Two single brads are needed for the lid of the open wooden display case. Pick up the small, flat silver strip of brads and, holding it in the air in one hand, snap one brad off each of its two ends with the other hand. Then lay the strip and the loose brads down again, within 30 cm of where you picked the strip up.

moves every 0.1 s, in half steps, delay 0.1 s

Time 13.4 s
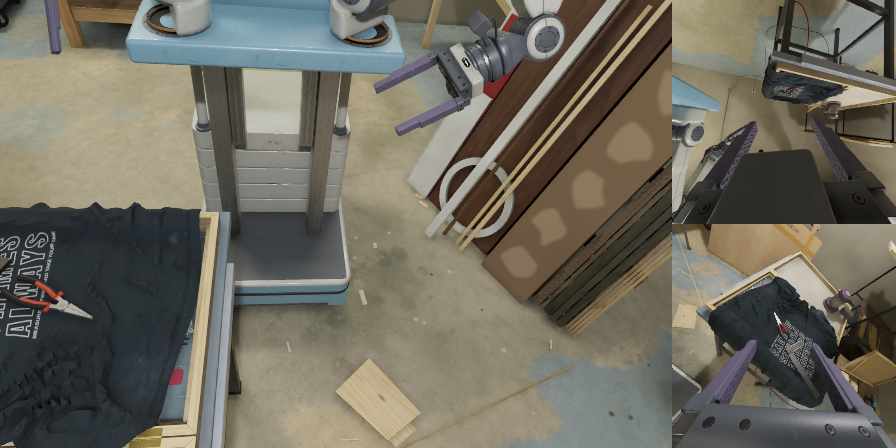C550 R395597402516566427426459447080e437507468 L532608399414545476536520409080e557519445

hold
R499504487501500497500
R496510467501502494500
R495520438504502491500
R495530412506504487500
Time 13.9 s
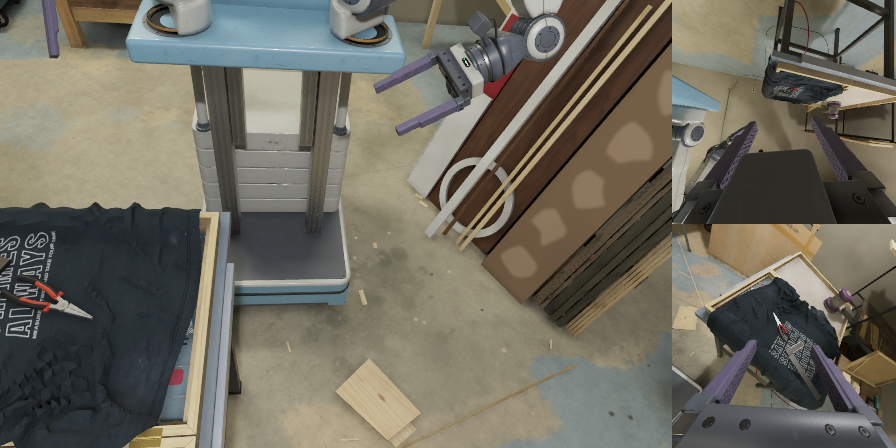C550 R394598399517566427425461447080e435507468 L532608399414545476536520409080e557519445

R502542393509504485500
R512550385509506485500
R523556385512506485500
R534562387512506485500
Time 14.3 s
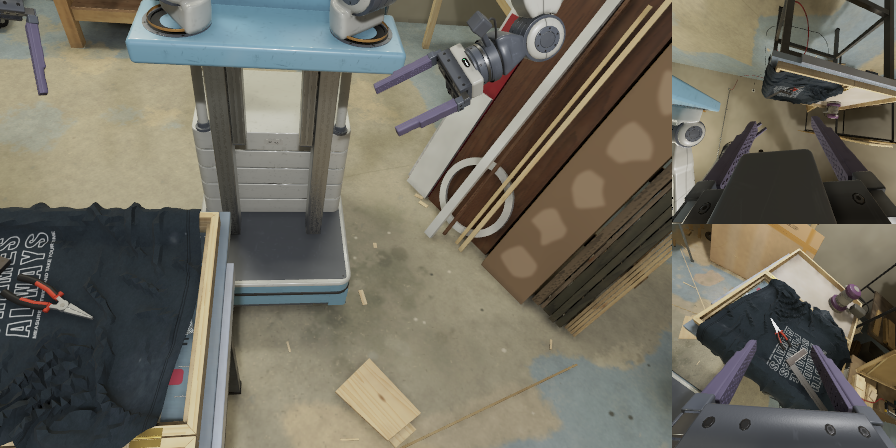C550 R395605381521569430421470447080e423508459 L532608399414545476536520409080e557519445

R546566395513506487500
R554570401514506489500
R564572409517506490500
R571576417517506490500
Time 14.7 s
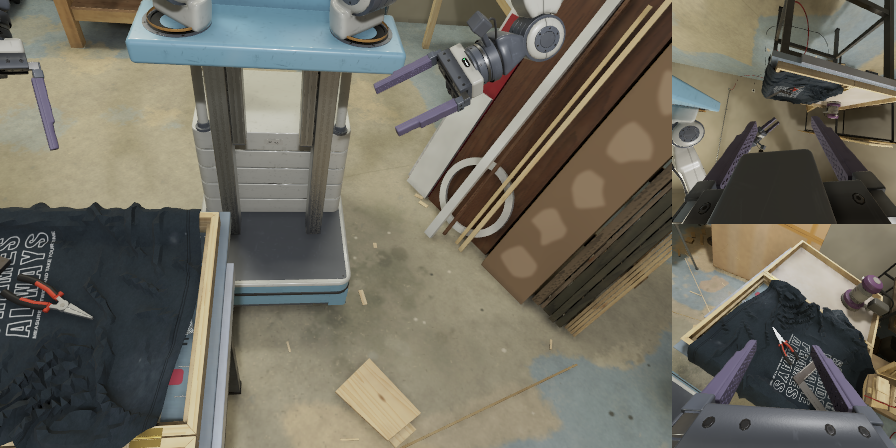C550 R403616363524573436417481447080e415513444 L532608399414545476536520409080e557519445

R579578426516506492500
R584580434517506494490
R588580444517506494500
R588580453518506496468
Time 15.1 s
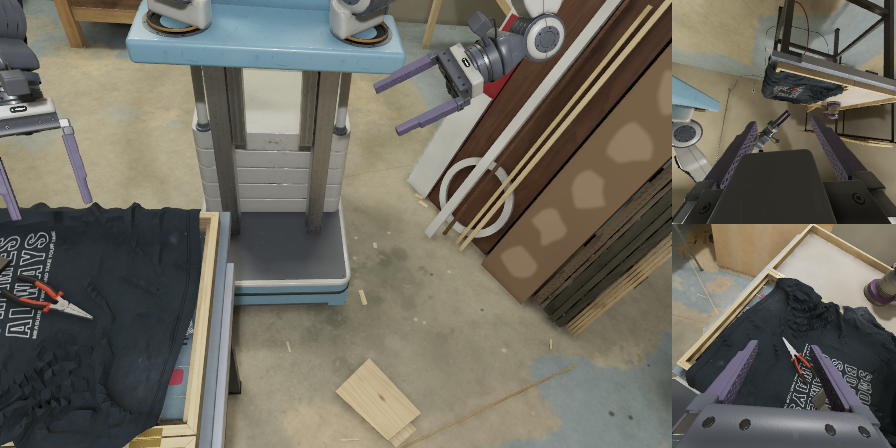C550 R416630351526578443415491449070e416519428 L532608399414545476536520409080e557519445

R589580462517504497500
R591580468516504499485
R585582471514504501500
R576580475512504500500
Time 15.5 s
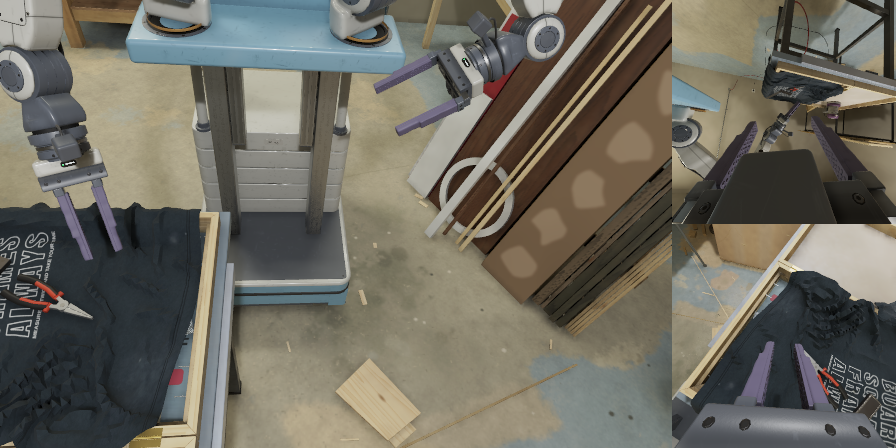C550 R431644344526583451413497450029e422527414 L532608399414545476536520409080e557519445

R560578472509502499500
R545576470
R533566470503500501500
R522554475
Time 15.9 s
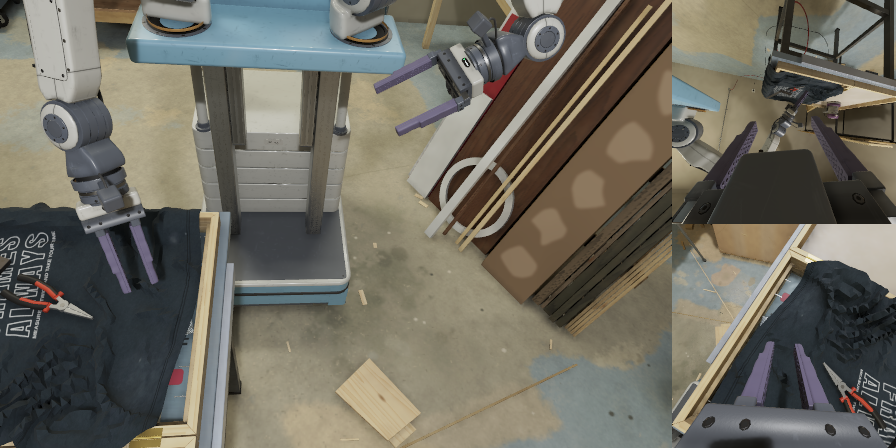C550 R442658339525586455413500451029e428537404 L532608399414545476536520409080e557519445

R513534483
R505518490
R502506496
hold
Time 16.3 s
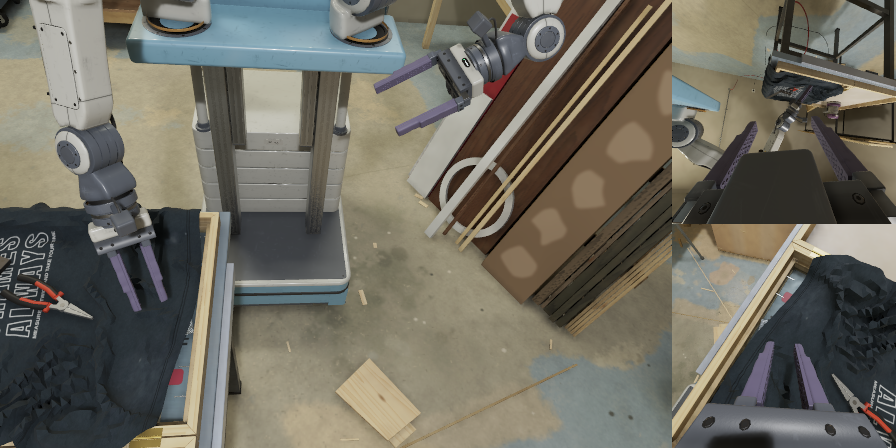C550 R444663336525586455413500451029e430543399 L532608399414545476536520409080e557519445

hold
R498502501
R499508498
R498520497
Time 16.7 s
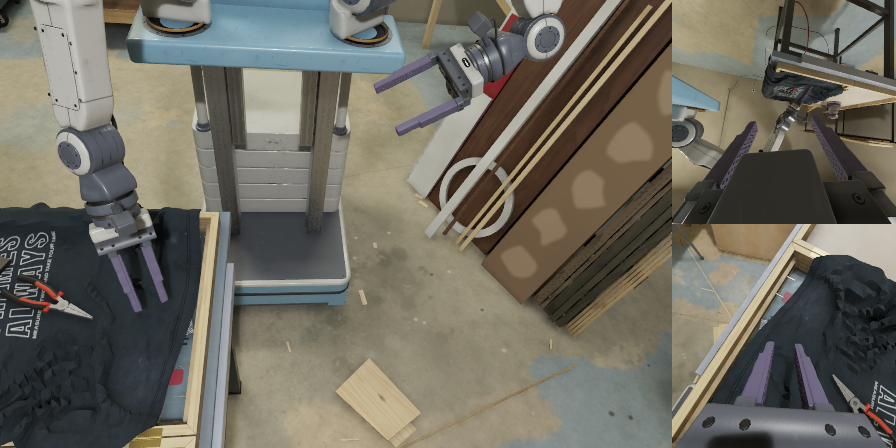C550 R444664336525586455413500451029e430544399 L532608399414545476536520409080e557519445

R498528492
R496536490
R498536492
R499532494
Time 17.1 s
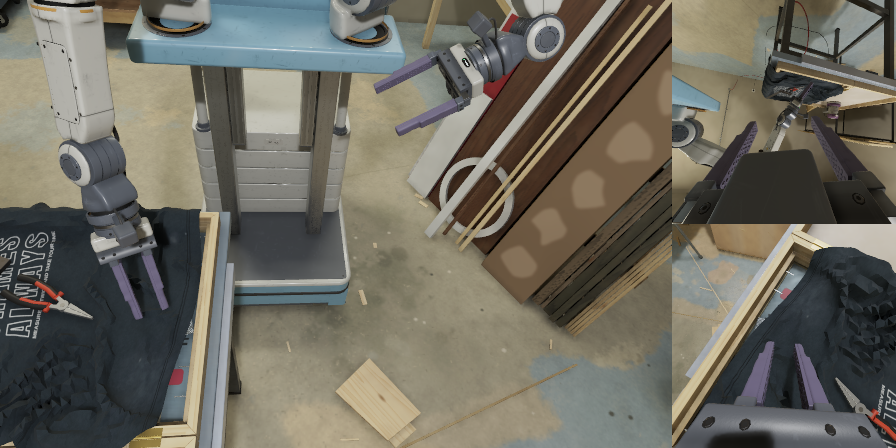C550 R444669335525586455413500451029e430547396 L532608399414545476536520409080e557519445

R500522496
R501516497
hold
R502504499
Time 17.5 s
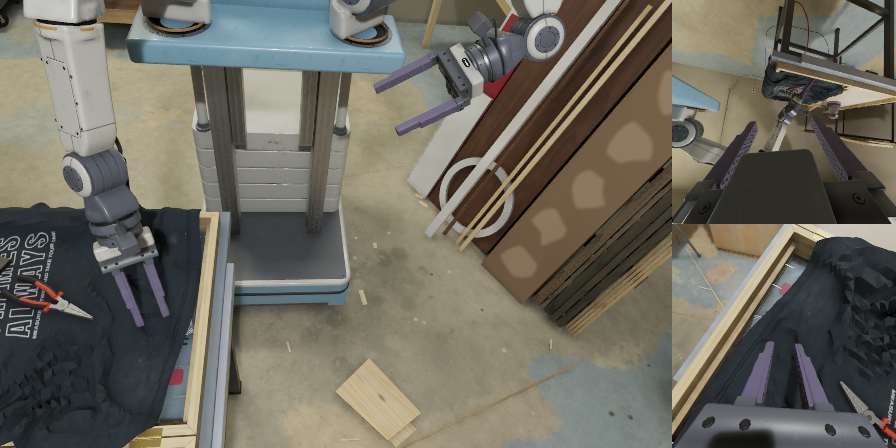C550 R444673334525586455413500452029e429551394 L532608399414545476536520409080e557519445

R500504500500500500497
R500504500500500500490
R500504500500500500490
R500504500500500500491
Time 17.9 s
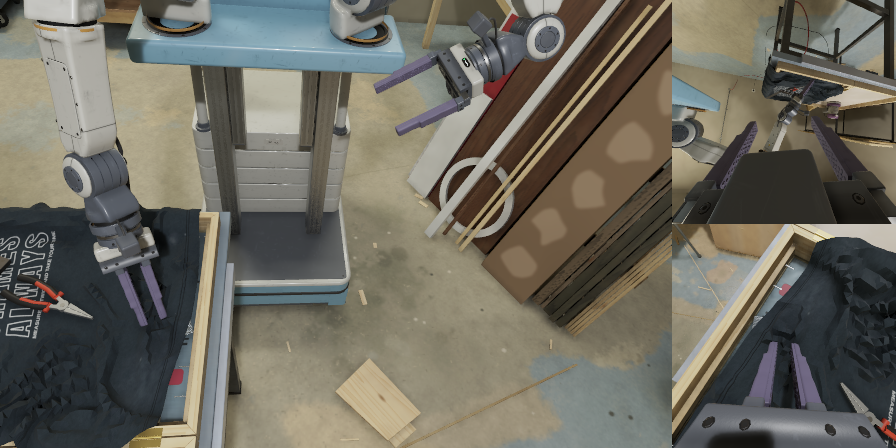C550 R444673334525586455413500451016e430551394 L532608399414545476536520409080e557519445

R500504500500500500492
R499504503502500499495
hold
hold
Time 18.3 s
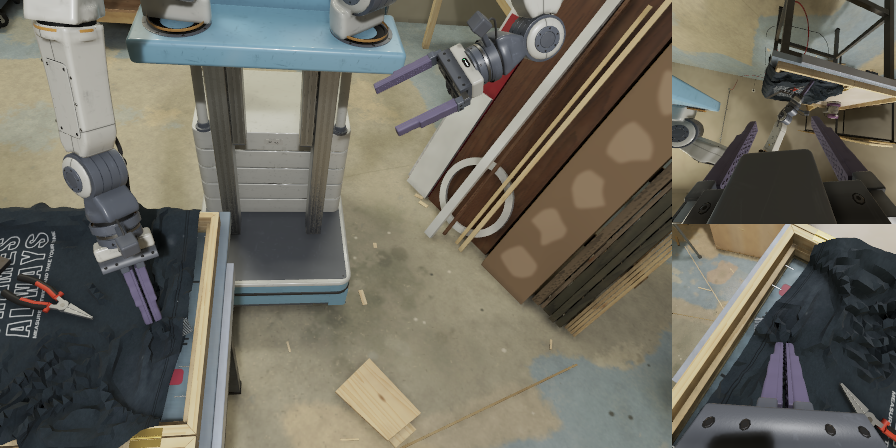C550 R444673334525585455413500451003e429552394 L532608399414545476536520409080e557519445

hold
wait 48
R498498501
R496494500
R492484498
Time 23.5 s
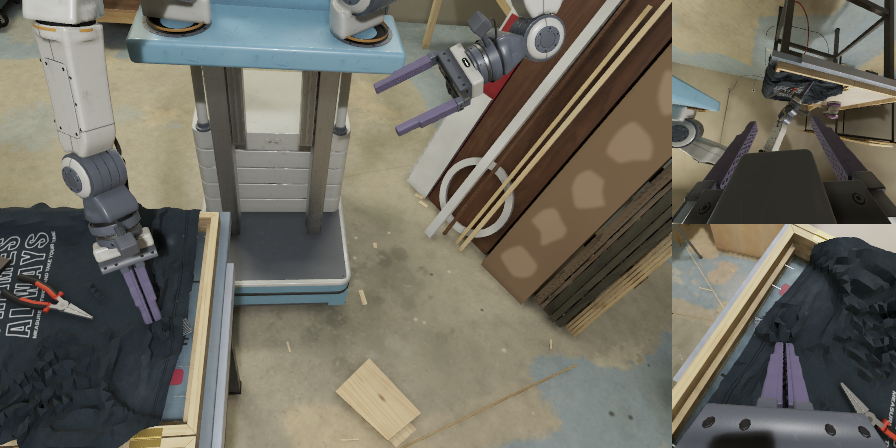C550 R444672334525586455413500451003e429552394 L532608399414545476536520409080e557519445

R489476497
R488470496
R489470497
R489470497
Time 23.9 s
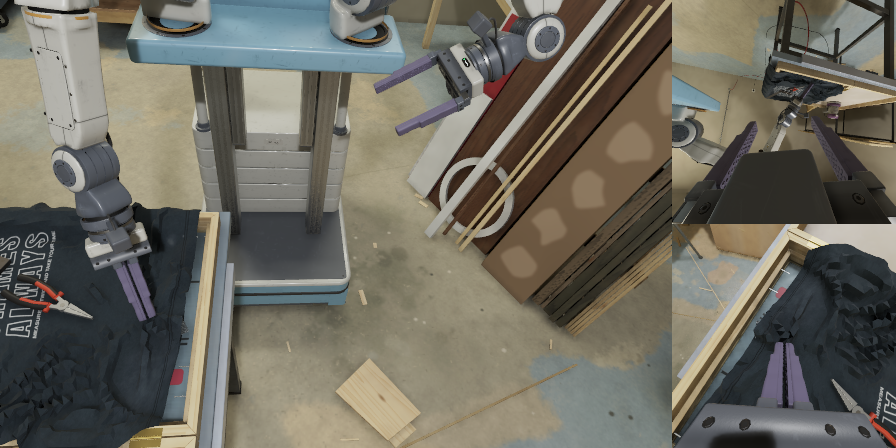C550 R442669334525586455413500451003e428549395 L532608399414545476536520409080e557519445

R491472496
R491476496
R493482497
R494488499
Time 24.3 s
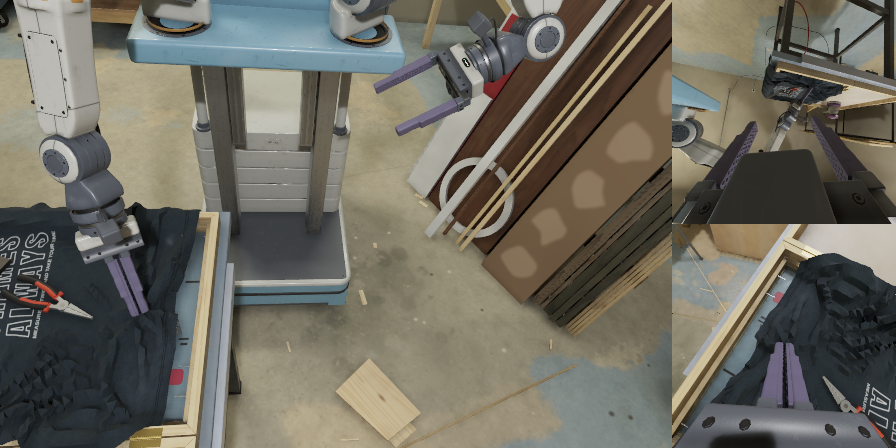C550 R440664333525586455413500451003e427546397 L532608399414545476536520409080e557519445

R497494499
hold
hold
hold
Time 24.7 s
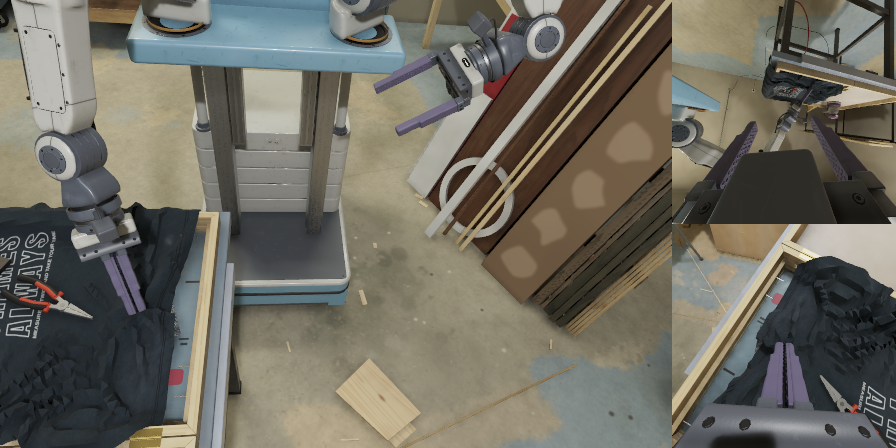C550 R440663333525586455413500451003e427545398 L532608399414545476536520409080e557519445

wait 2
R497496499
R494490499
R490482499
R486476499
R483474499
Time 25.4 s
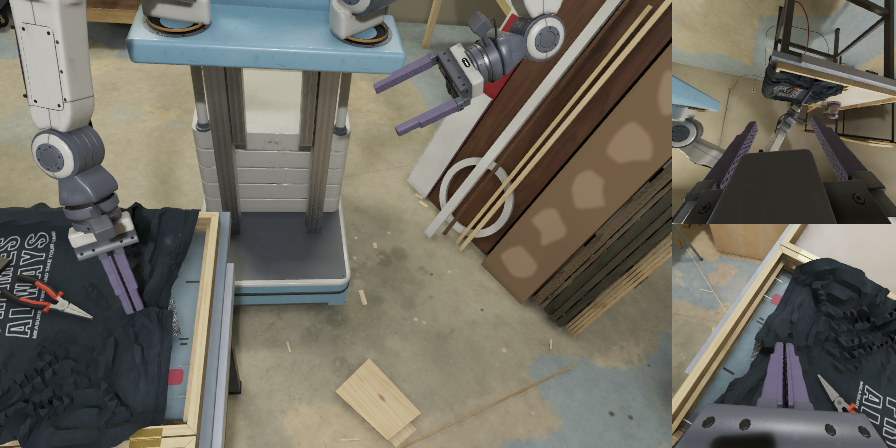C550 R439662333525586455413500451003e427544399 L532608399414545476536520409080e557519445

R483474499
R486478499
R488482500
R493490500
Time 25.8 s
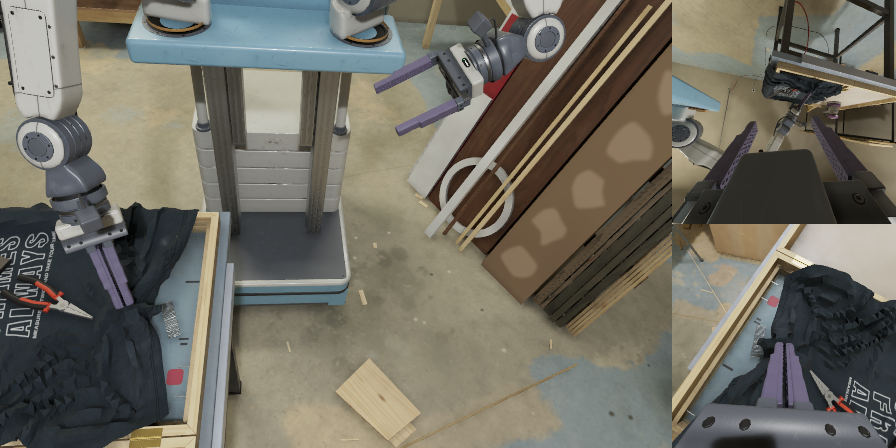C550 R436657333525586455413500451003e425541401 L532608399414545476536520409080e557519445

hold
hold
R500498500
hold
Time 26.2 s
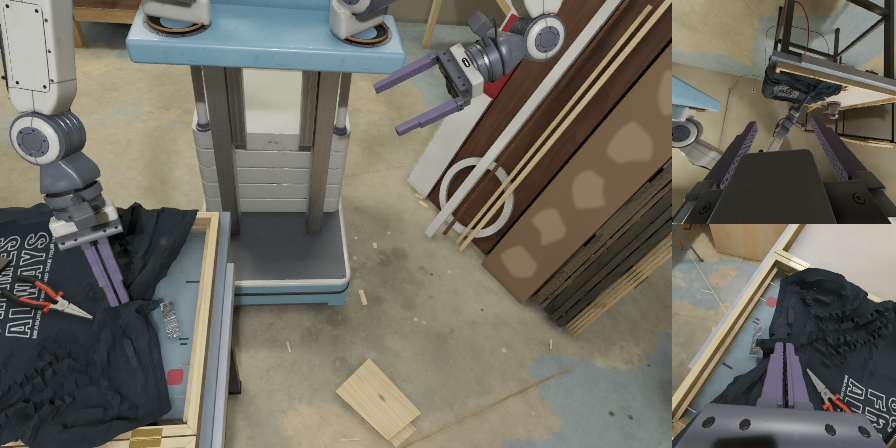C550 R435656333525586455413500451003e425540402 L532608399414545476536520409080e557519445

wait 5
R492500498
R481502495
R467504492
R458506488
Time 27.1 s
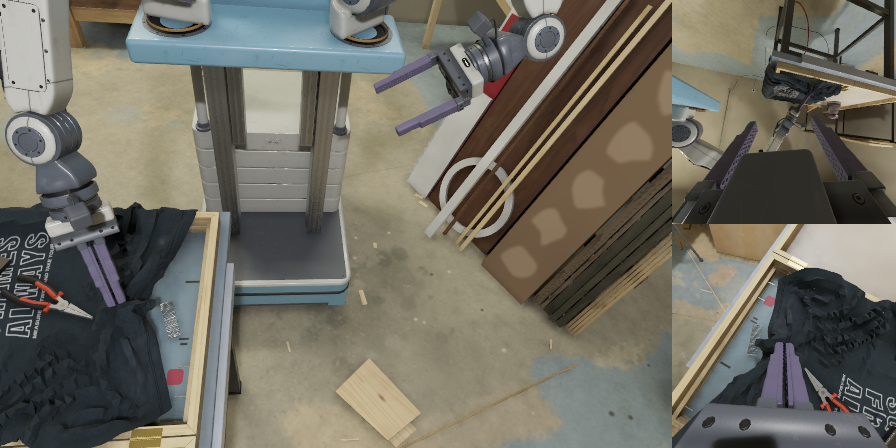C550 R433656332525586455413500451003e424540402 L532608399414545476536520409080e557519445

R452510487
R455514488
R459520487
R465528489
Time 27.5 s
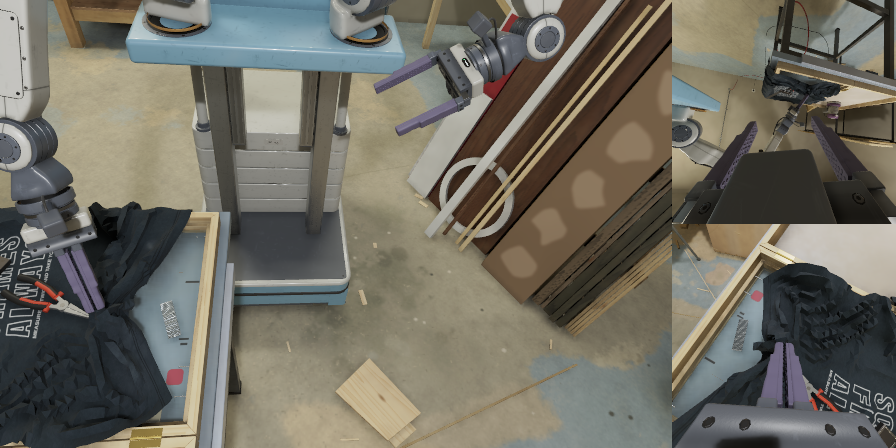C550 R426658330525586455413501451003e419543400 L532608399414545476536520409080e557519445

R468534489498502501500
R473536491
R480532494
R485524495500500500529
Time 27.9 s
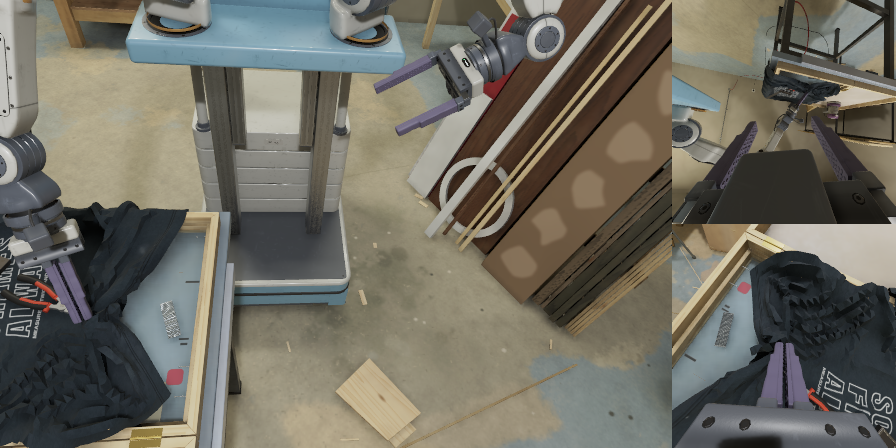C550 R421664328525586455412500452003e416548398 L532608399414545476536520409080e557519445

R491514496
hold
R499502498
hold
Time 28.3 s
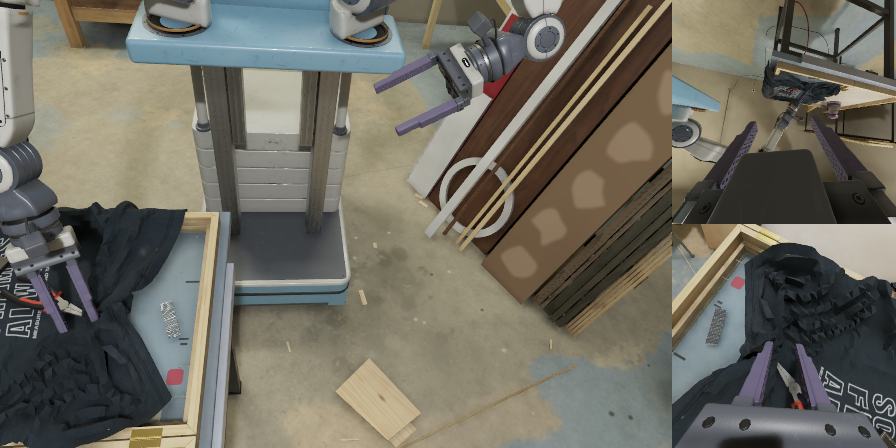C550 R419666328525586455412500452032e414551397 L532608399414545476536520409080e557519445

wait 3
R501486502504500502500
R505472504507500503500
R513452506511500507500
R524446509515500509500
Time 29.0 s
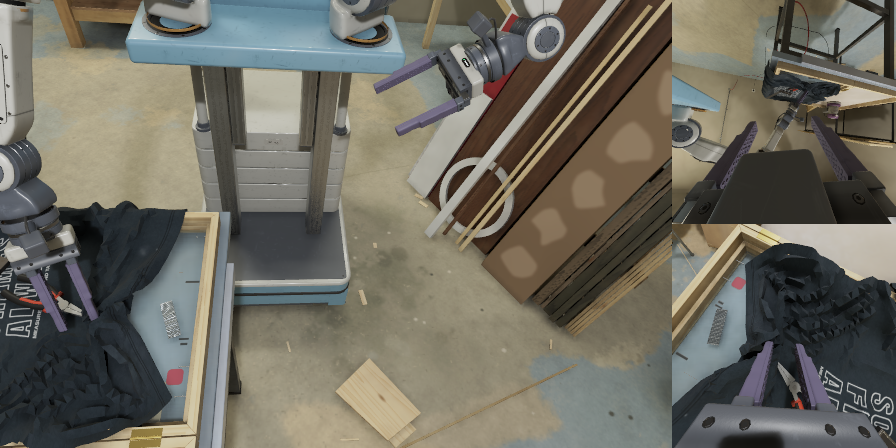C550 R419664328524587456412500452032e415550397 L532608399414545476536520409080e557519445

R542454514522502512500
R561472519530504514500
R577492523534506517500
R586504525538506519500
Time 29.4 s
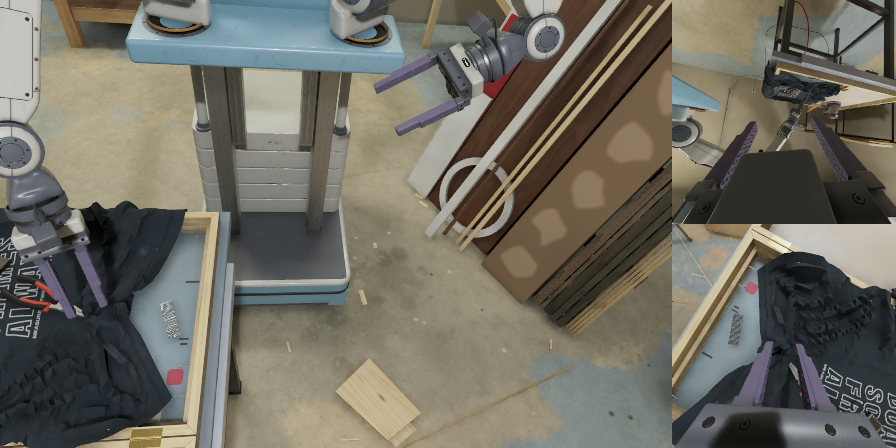C550 R426657330519592467412501452032e422543400 L532608399414545476536520409080e557519445

R585514528536506520500
R578520525533506520500
R566528520529506517500
R553538517524504513500
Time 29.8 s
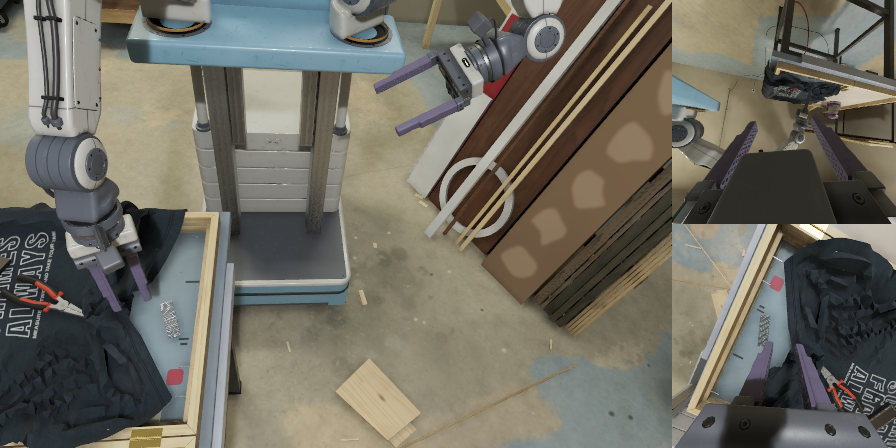C550 R441658334507599486411500455032e435546397 L532608399414545476536520409080e557519445

R537548510517502508500
R525554506510502505500
R517548501507502503500
R513538502
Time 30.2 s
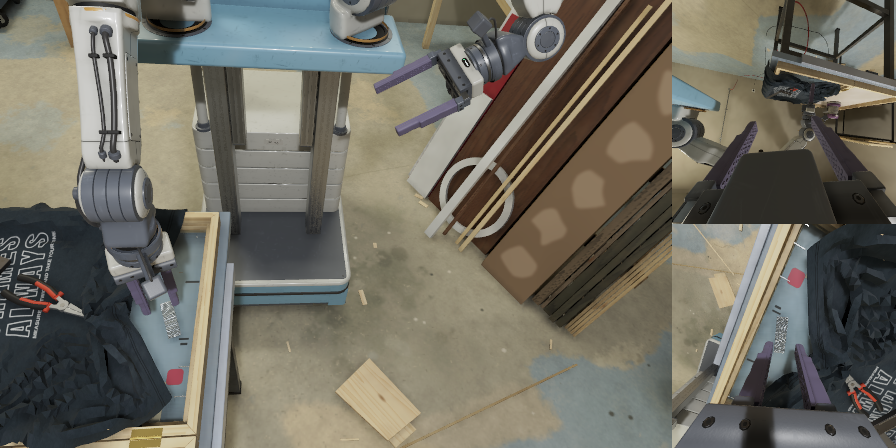C550 R448666336501600498410500456032e442554393 L532608399414545476536520409080e557519445

R507522500503500501500
R503512501
hold
hold
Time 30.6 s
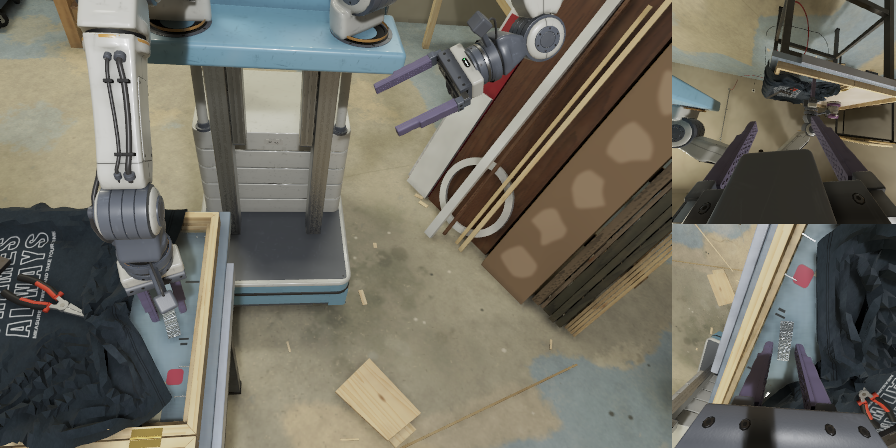C550 R450671337500600500410500457032e443559391 L532608399414545476536520409080e557519445

hold
R500504500500500500497
R500508500500500500496
R500512500
R498516501
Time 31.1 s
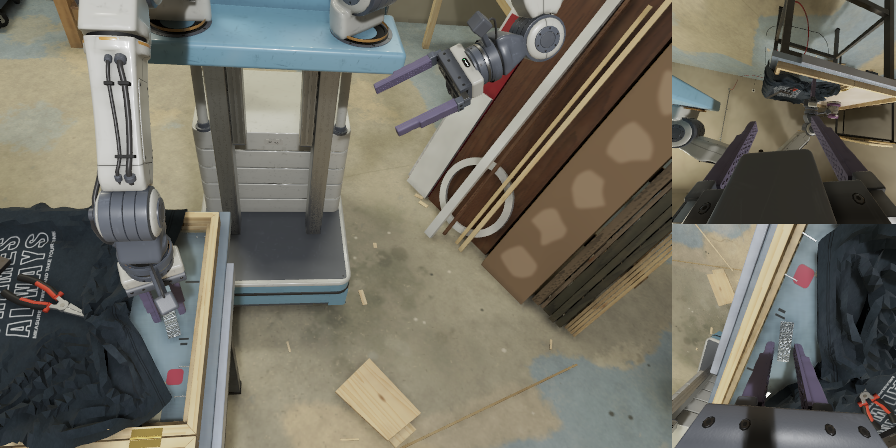C550 R450671336500600500410500457028e443559391 L532608399414545476536520409080e557519445

R498516501
R498512501
R500508500
hold
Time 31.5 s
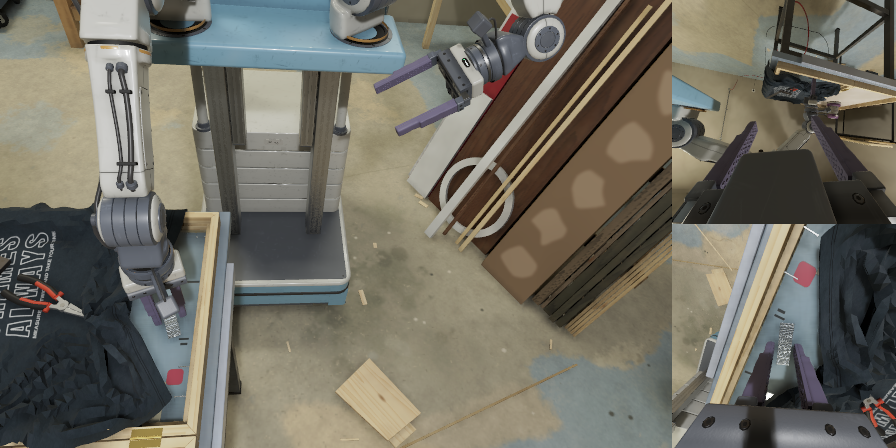C550 R449674337500600500410500457028e443561390 L532608399414545476536520409080e557519445

R500504500500500500489
hold
hold
hold
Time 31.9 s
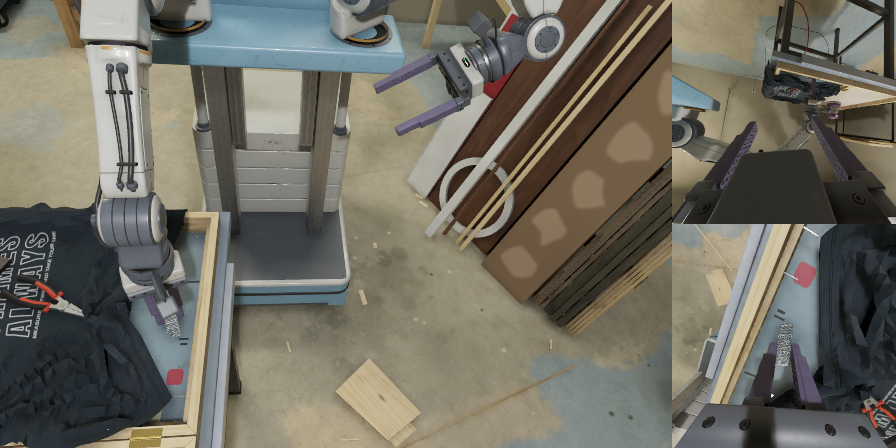C550 R450674336500600500410500457019e443561390 L532608399414545476536520409080e557519445

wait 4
R501504502500500500494 L496504490493504497500
L494508478487508494500
R500502500 L489516462478514490500
R498500501 L484522451471518487500
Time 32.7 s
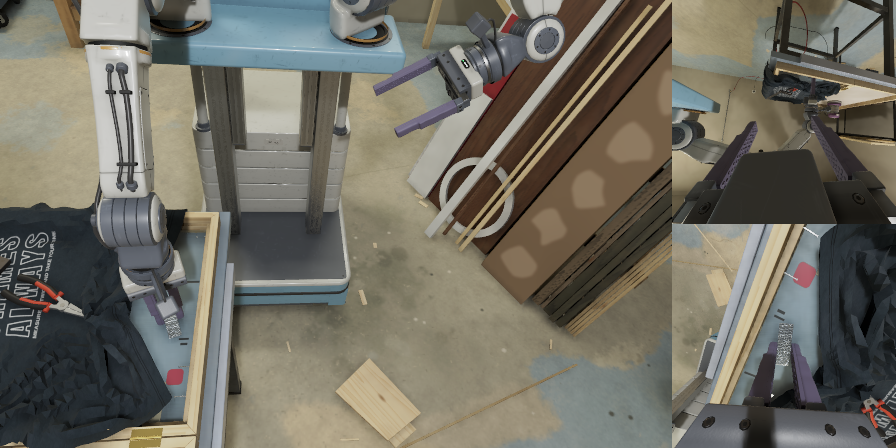C550 R450674336500600500410500457019e443561390 L531609398414545476535516408080e557520444

R498496501 L482526443465520484500
R498492501 L479526440462522484500
R500490500 L478526441462522484500
R500490500500498500500 L473526441463524485500
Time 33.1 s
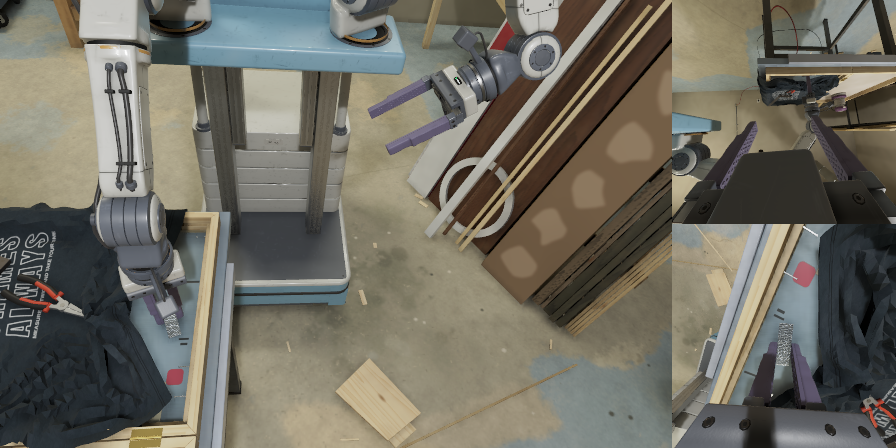C550 R449674336500600500410500457019e443561390 L529613389415548477524496403080e556523437

R500492500500496500500 L471526441463524485500
L476520456472516489500
R500498500500496500500
hold
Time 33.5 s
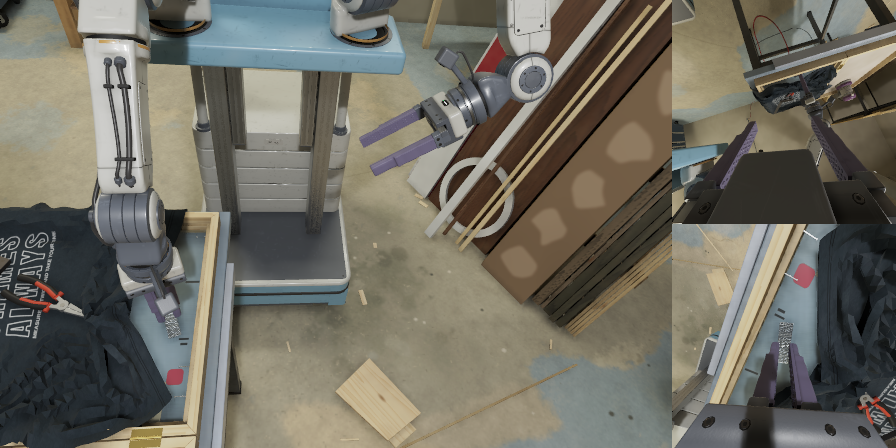C550 R449672336500600500410500455013e443560391 L524617379416550478510474404080e554526431

hold
hold
R502500499500502500513
R502502499500506500500
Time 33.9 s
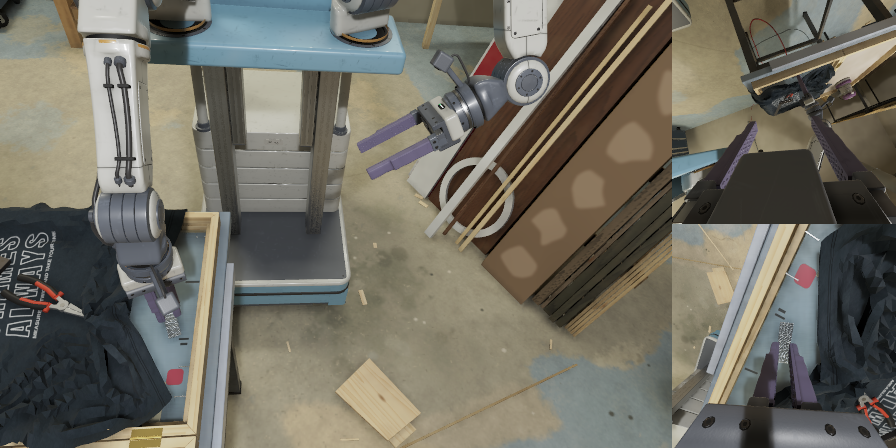C550 R449672336500600500411500454013e443560391 L523617378417551477509472405080e554526430

R502504499
R502506499
R502508499
R500510500
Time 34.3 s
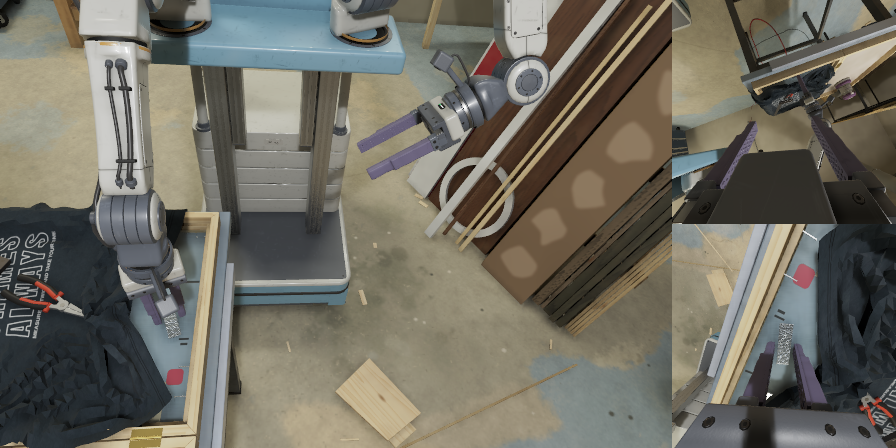C550 R450673336500600500410500457026e443560391 L523617378417551477509472404080e554526430

R500510500
R500510500
hold
hold
R500506500500500500491
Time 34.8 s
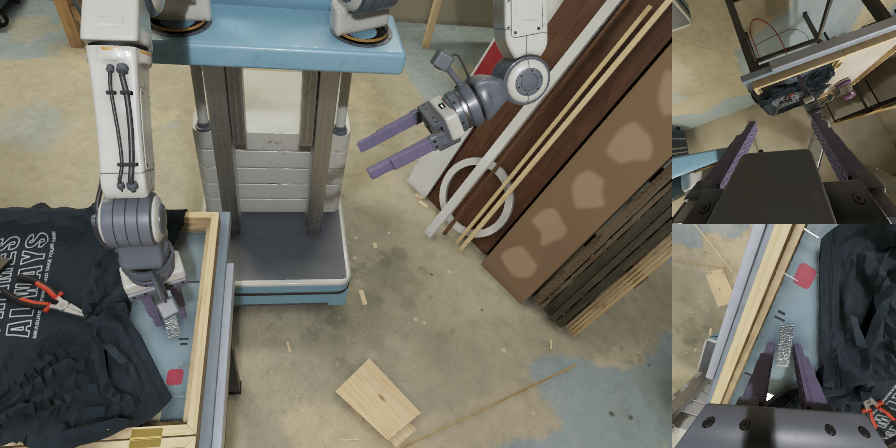C550 R450674336500600500410500457026e443561390 L524617378417551477509472405080e554526430

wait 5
R499504503
R499502503
R501498502
R500494500
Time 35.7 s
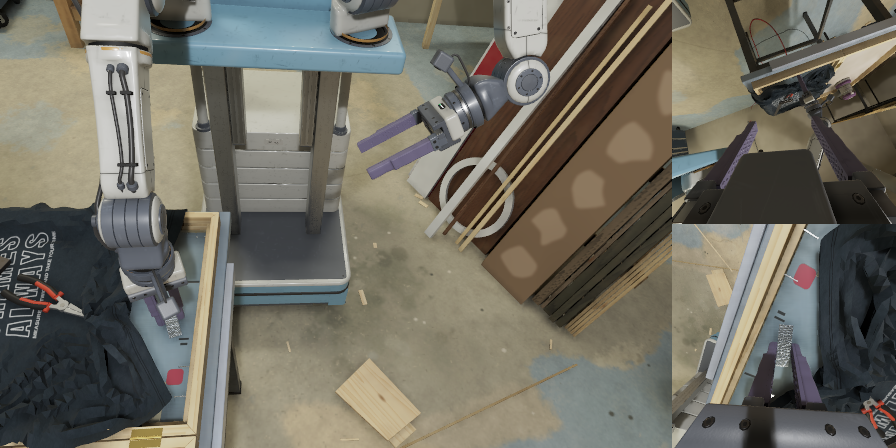C550 R450674336500600500410500457020e443561390 L524617378417551477509472404080e554526430

R500490500
R499490498
hold
R500496500
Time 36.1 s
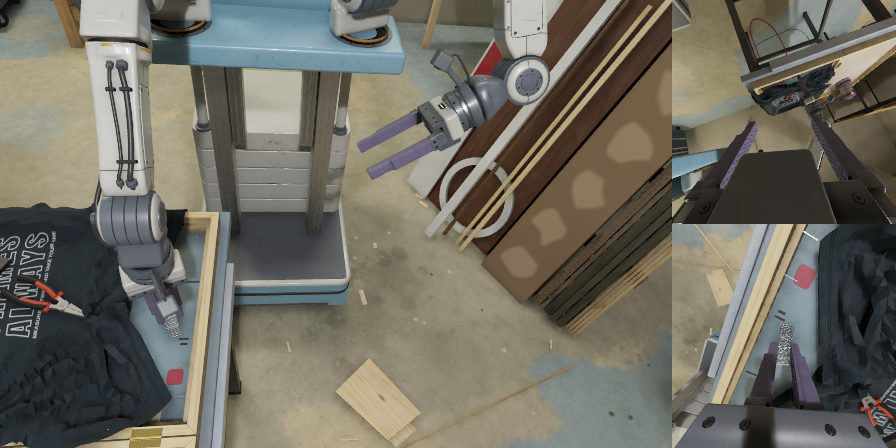C550 R450673336500600500410500457017e443560391 L524617378417551477509472404080e554526430

R500498500
hold
R500500500500500500511
R502498499495500496500
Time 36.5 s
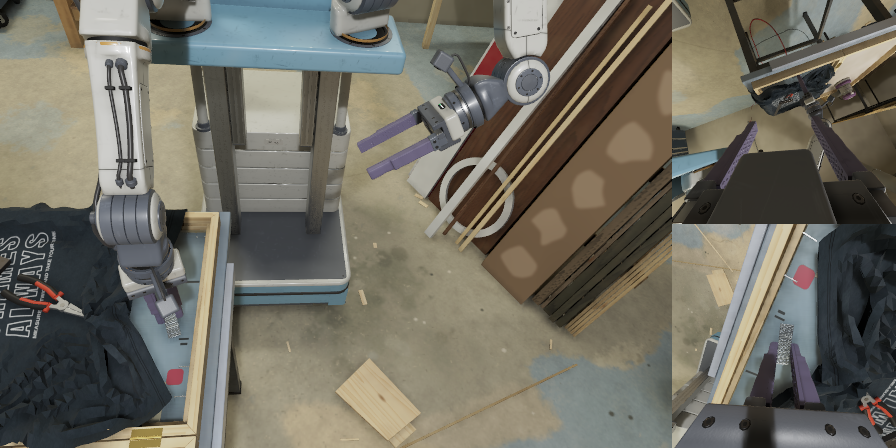C550 R450673336500600500410500457020e443560391 L524617378417551477509472404080e554526430

R501498497492500491500
R502496496483498484500
R503494493477498479500
R505492492473498475500
